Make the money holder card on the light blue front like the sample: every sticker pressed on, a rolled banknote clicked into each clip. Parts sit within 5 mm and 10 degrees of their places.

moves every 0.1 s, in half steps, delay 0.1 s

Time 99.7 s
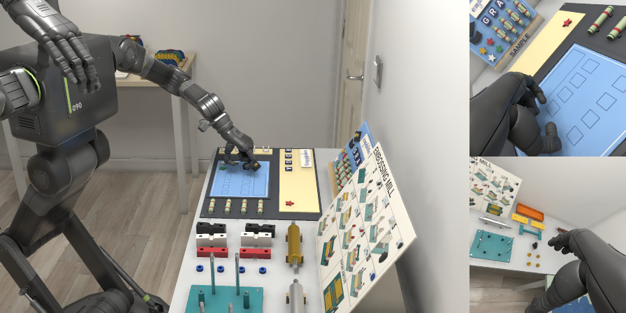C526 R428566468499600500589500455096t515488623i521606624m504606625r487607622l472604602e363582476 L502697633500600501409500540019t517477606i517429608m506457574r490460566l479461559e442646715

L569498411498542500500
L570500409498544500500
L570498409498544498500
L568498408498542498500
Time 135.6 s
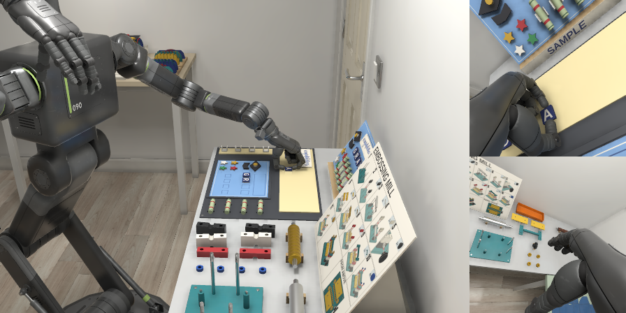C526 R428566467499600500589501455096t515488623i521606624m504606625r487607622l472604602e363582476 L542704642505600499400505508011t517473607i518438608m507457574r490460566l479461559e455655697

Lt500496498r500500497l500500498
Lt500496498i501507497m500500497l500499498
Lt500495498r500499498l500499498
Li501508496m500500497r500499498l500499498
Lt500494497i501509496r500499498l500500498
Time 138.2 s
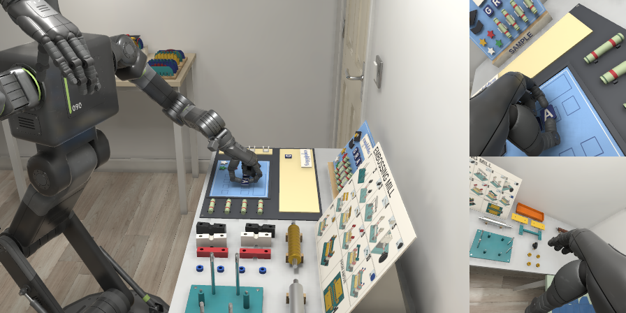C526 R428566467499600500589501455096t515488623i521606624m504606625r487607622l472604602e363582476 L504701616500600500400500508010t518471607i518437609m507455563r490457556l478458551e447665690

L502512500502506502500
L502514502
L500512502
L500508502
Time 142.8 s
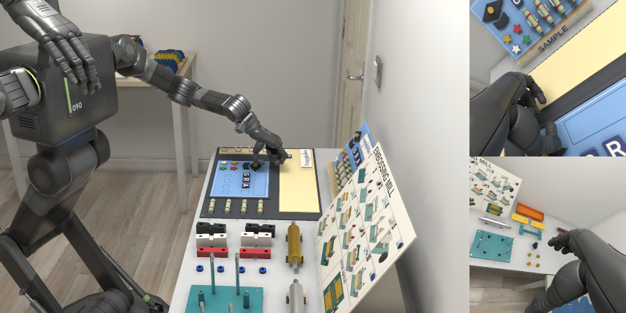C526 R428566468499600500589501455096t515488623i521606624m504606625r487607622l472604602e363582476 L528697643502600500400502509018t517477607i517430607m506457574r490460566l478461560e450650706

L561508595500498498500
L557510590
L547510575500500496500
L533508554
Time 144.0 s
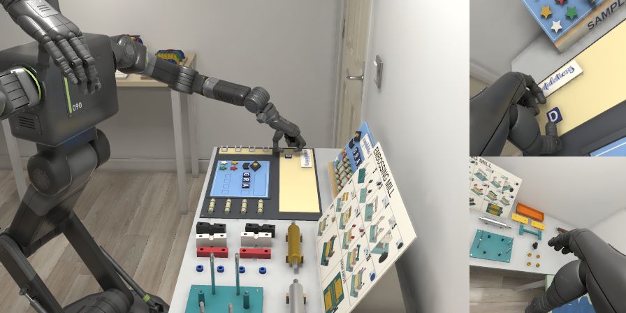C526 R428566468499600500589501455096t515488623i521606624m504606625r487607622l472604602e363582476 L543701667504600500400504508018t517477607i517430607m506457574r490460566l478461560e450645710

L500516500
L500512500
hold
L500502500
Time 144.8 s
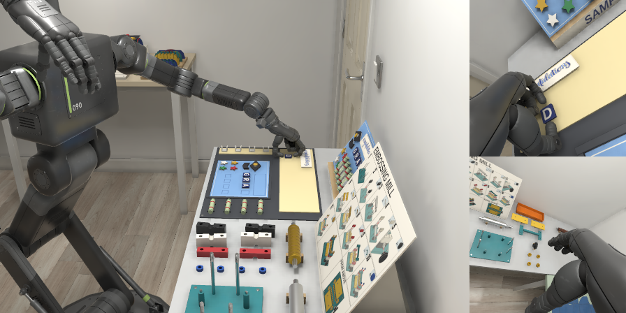C526 R428566468499600500589501455096t515488623i521606624m504606625r487607622l472604602e363582476 L543704667505600499400505508017t517476607i517431607m506457574r490460566l478461560e449647709

Lt500498500i500505500
Lt499503500i500505500
Li500505500
Lt500499499i500502499
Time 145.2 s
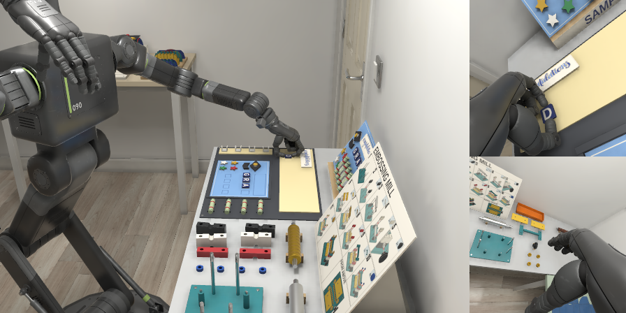C526 R428566468499600500589501455096t515488623i521606624m504606625r487607622l472604602e363582476 L543704667505600499400505508011t517473607i518437608m506457574r490460566l478461560e449647709

L498500500t501496498i501503498m500500498r500500498l501500498
Lt501495499i501503498m500500497
Lt501496499i501504498r500500497l501500497
Lt500496499i500506498m500500497
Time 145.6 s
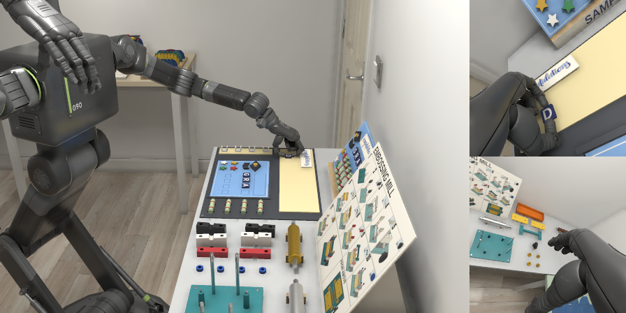C526 R428566468499600500589501455096t515488623i521606624m504606625r487607622l472604602e363582476 L543704667505600499400505508010t517472606i518437608m506457572r490460564l479461558e449647709

Lt500496498m500500497r500499498l500500498
Lt500495498i501507497r500499498l500499498
Li502508496m500500498r500499498
Lt501494497m500499498r500499498l500499498
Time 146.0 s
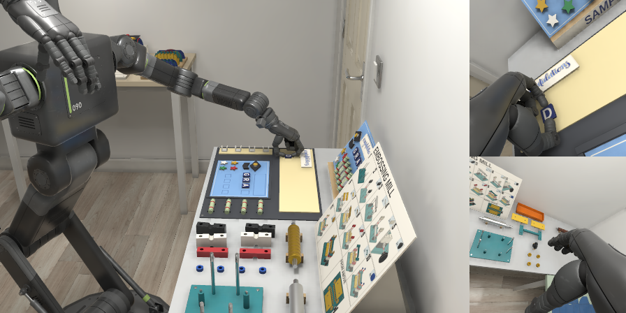C526 R428566468499600500589501455096t515488623i521606624m504606625r487607622l472604602e363582476 L543704667505600499400505508010t517471607i518436608m506457568r490459561l479460555e449646709

hold
L500498500t500493497i501510496m500499498r500499498l500499498
L500494500
L500488500t501492496i502511495m500500498r499499498l500499498
L498480498e505486507
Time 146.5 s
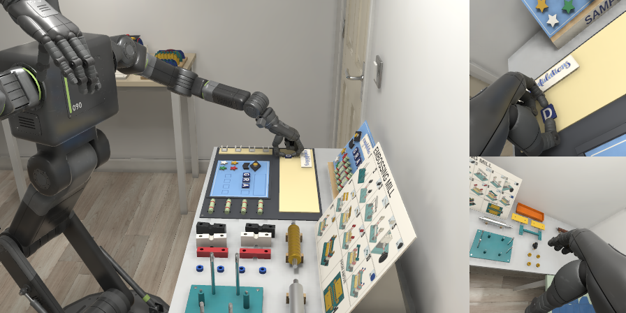C526 R428566468499600500589501455096t515488623i521606624m504606625r487607622l472604602e363582476 L543704667505600499400505508010t517471607i518437608m506455566r490458559l478459553e449646709

L493476489t501490495i502512494m500500498r500499498
L484474476
L468476455500500502500
L454474435
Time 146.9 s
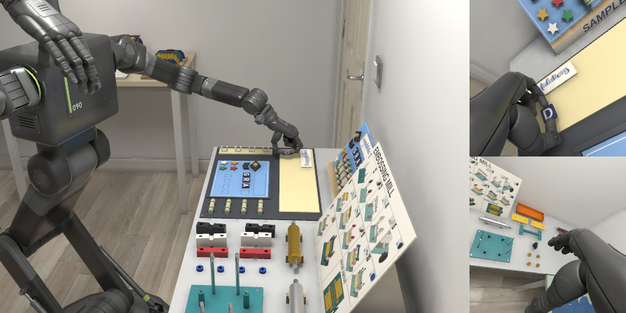C526 R428566468499600500589501455096t515488623i521606624m504606625r487607622l472604602e363582476 L540699662504600499400505508010t518471607i518437608m506455564r490457557l478458552e450645711

L442482416500500502500
L437490407502500502500
L434498401
L436498403500500502500
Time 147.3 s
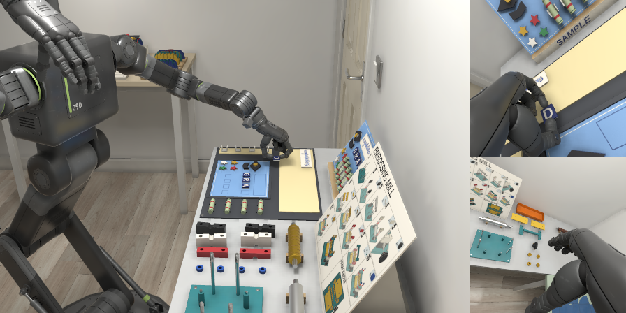C526 R428566468499600500589501455096t515488623i521606624m504606625r487607622l472604602e363582476 L530697647503600500400504508010t518471607i518437608m506455564r490457557l478458552e449648708

L436500403500500504500
L436500403
L436502403500500504500e508542441
L435508405e505540436
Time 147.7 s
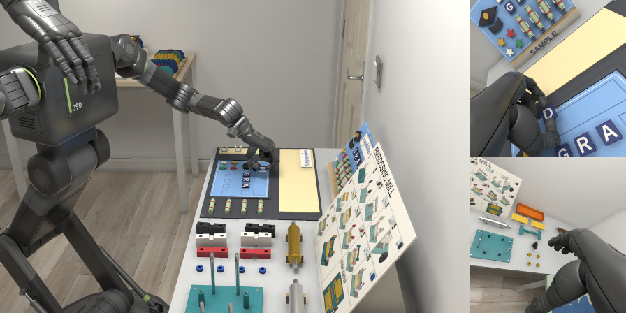C526 R428566467499600500589501455096t515488623i521606624m504606625r487607622l472604602e363582476 L517697628502600500400502508010t518471607i518437608m506455564r490457557l478458552e450657698

L443514412e501540436
L448520420500502502500e496538439
L460520442e495528453
L474514463
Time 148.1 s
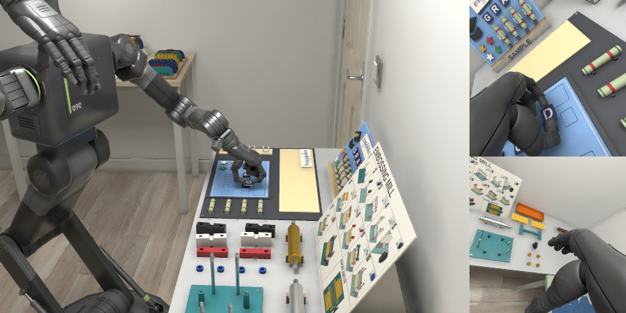C526 R428566467499600500589501455096t515488623i521606624m504606625r487607622l472604602e363582476 L506700611501600500400501508010t518471607i518437608m506455564r490457557l478458552e450665686

L488506483
hold
L500500502
hold
hold
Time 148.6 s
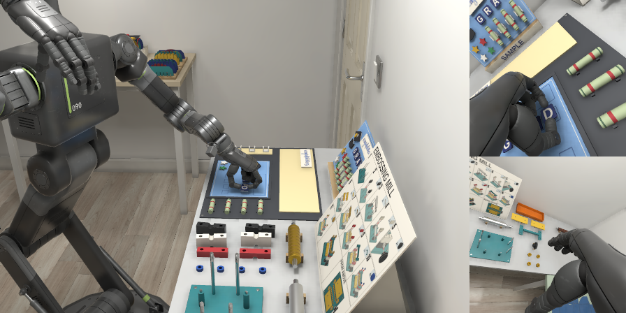C526 R428566467499600500589501455096t515488623i521606624m504606625r487607622l472604602e363582476 L504701607500600500400500509010t518471607i518437608m506455564r490457557l478458552e449668682

hold
hold
L500498504t499490495m500500499r499500499l500500499
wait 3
L502504502
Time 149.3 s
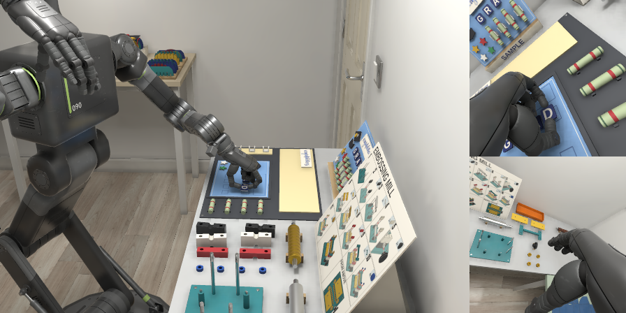C526 R428566467499600500589501455096t515488623i521606624m504606625r487607622l472604602e363582476 L504701607500600500400500509010t517471607i518437608m506455563r489457556l478458551e449668682

L502510500
L502512500
L500512500
L500510502
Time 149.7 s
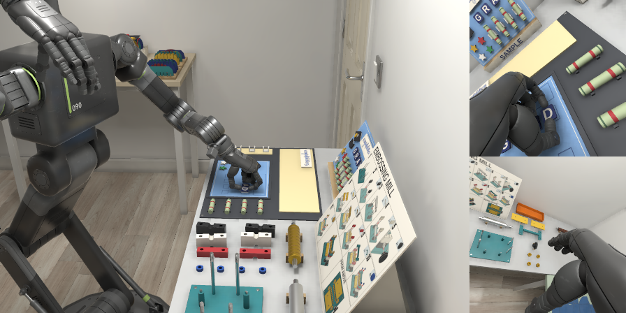C526 R428566467499600500589501455096t515488623i521606624m504606625r487607622l472604602e363582476 L504703607500600500400500509010t517471607i518437608m506455563r489457556l478458551e449668682

L500508502
hold
L500504502t500492497i502509496
Lt500497499i501503499
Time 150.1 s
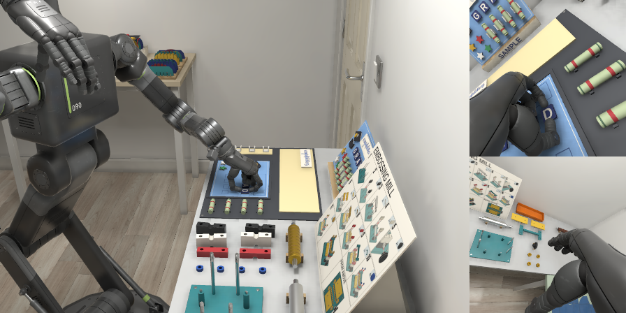C526 R427566467500600500589501455096t515488623i521606624m504606625r487607622l472604602e363582476 L504704607500600500400500508010t517471607i518437608m506455563r489457556l478458551e448668682

Lt500501500i500499500
Lt500502500
Lt499503500i499497500
Lt499503500i499497500
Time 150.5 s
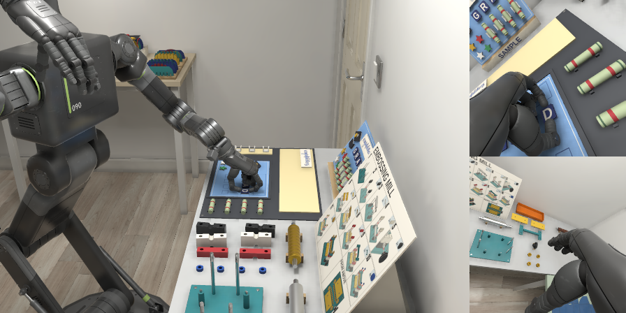C526 R427566467500600500589501455096t515488623i521606624m504606625r487607622l472604602e363582476 L504705607500600500400500508012t517473607i518436608m506455563r489457556l478458551e448668682

Lt499505500i499493500m500500502r500501501l500501501
Lt500503500m500501506r500501504
Li499495500l501502505
Lt501499499m500500506r500501507l501501504
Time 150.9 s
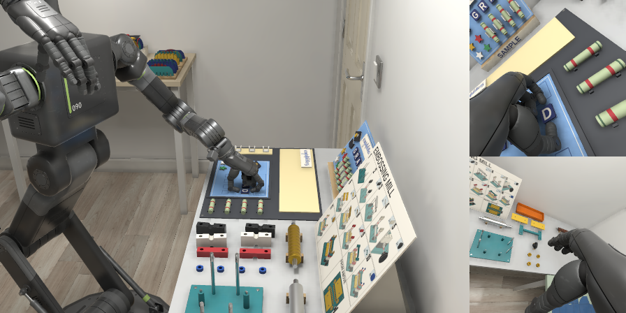C526 R428566467499600500589501455096t515488623i521606624m504606625r487607622l472604602e363582476 L504705607500600500400500509019t516477607i517430608m506456567r490458558l478459552e448668682

L500496502m500500506
L500490502i500500499r500501505l501501503
L502484502i500501500r500500502l501501503
L510484501m500500501r500500502
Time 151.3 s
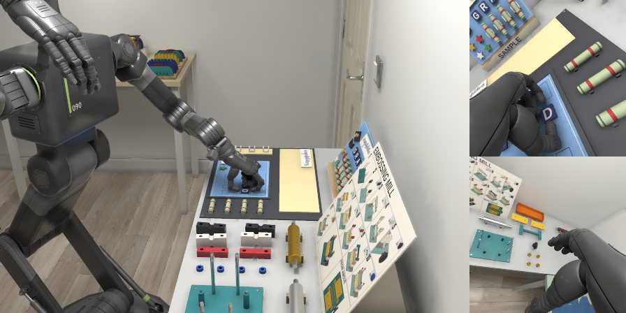C526 R428566467499600500589501455096t515488623i521606624m504606625r487607622l472604602e363582476 L504703607500600500400500509018t517476606i517429607m506456573r490460565l479461557e449668682

L520488500i500501500l500500502
L528496499i500501500
L528502497
L520506498
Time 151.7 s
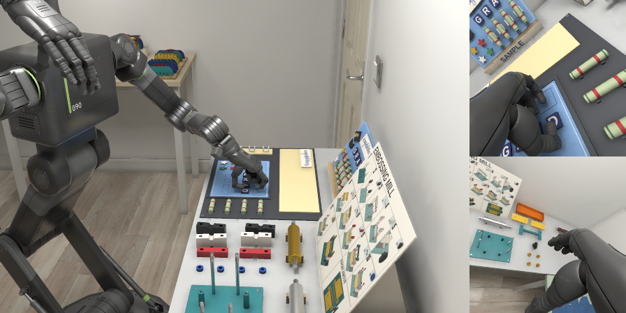C526 R428566467499600500589501455096t515488623i521606624m504606625r487607622l472604602e363582476 L508702607500600500400500509018t517476606i517430608m506456574r490459566l478461559e450667681

L508508499
L502512502
L498512502
L498510504
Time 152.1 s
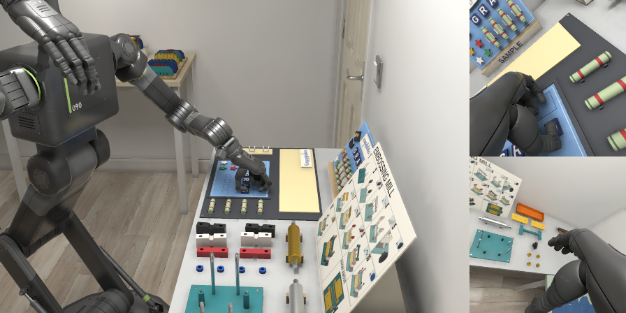C526 R428566467499600500589501455096t515488623i521606624m504606625r487607622l472604602e363582476 L510704606500600500400500509018t517476606i517430608m506456574r490459566l478461559e451667680

hold
Lt500501502
hold
L500508502502500500500
Lt500502503
hold
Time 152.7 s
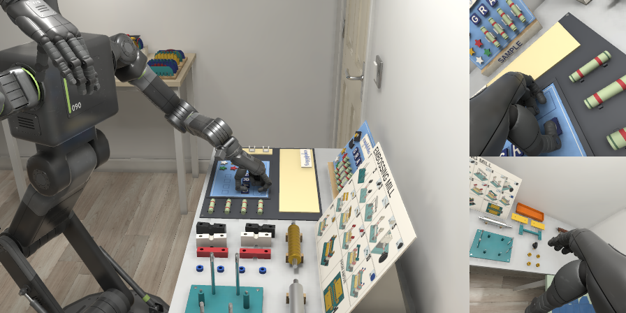C526 R427566467500600500589501455096t515488623i521606624m504606625r487607622l472604602e363582476 L510704606500600500400500509017t516475605i517430608m506456574r490459566l478461559e451668679

L500504504
L500498504
L500492504
L500486504t500503502
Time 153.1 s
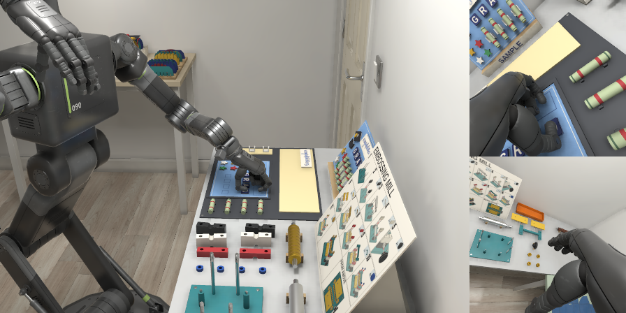C526 R427566467499600500589501455096t515488623i521606624m504606625r487607622l472604602e363582476 L510704606500600500400500509017t517476607i517430608m506456574r490459566l478461559e451667679

L505480509t500508502i500495500
L514476518t499506499i499494500
L529474535
L548472557500500502500t500500498e518468540
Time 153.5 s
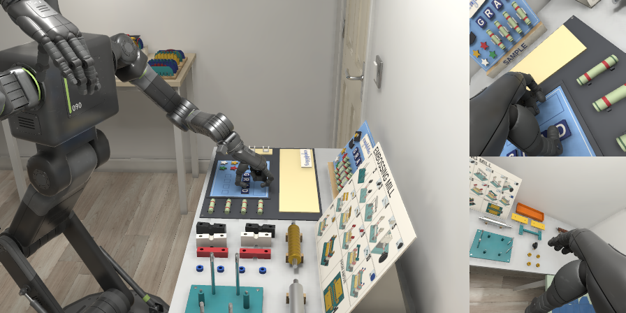C526 R428566467499600500589501455096t515488623i521606624m504606625r487607622l472604602e363582476 L512700609500600501400500508027t516483608i516425608m506456574r490459566l478461559e452666680

L565476575
L574486586500500502500
L575496588500500502500
L575498590500500502500
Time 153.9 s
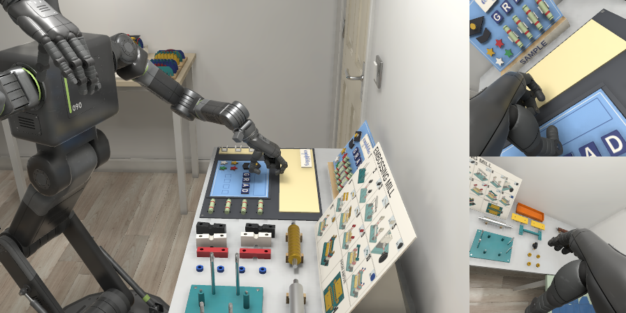C526 R428566467499600500589501455096t515488623i521606624m504606625r487607622l472604602e363582476 L524697623499600501400499509027t516482607i516424608m506456574r490459566l478461559e455660689

L577498590500498502500
L575498588500498502500
L577500590500500502500
L577502590500500502500
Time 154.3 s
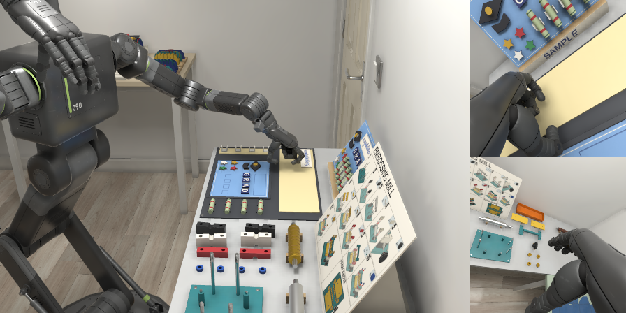C526 R428566467499600500589501455096t515488623i521606624m504606625r487607622l472604602e363582476 L539697640497600500400497508027t517482607i516424608m506456574r490459566l478461559e457654695

L573506588500500502500
L570510582
L559510570
L541508548502498500500
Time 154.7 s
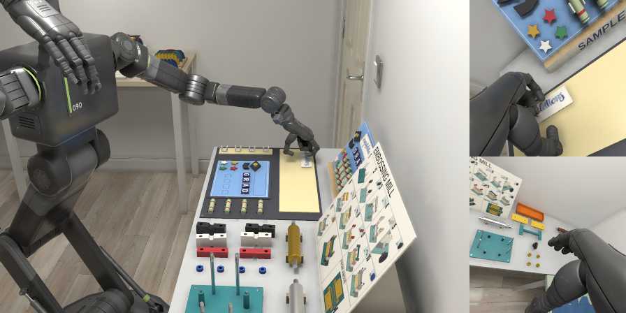C526 R428566468499600500589501455096t515488623i521606624m504606625r487607622l472604602e363582476 L553698657495600500400495508027t517482607i516424608m506456574r490459566l478461559e461649695

L521504528
L507502511
hold
hold
